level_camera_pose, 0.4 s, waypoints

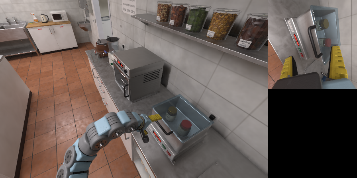R 109 603 381, 62 70 35, 62 -71 33, 92. Base. Camera 898, 0 66 76, 100 0 0
R527651345562570535562429533092 B500500500

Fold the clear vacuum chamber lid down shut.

R525648344562570535562429533092
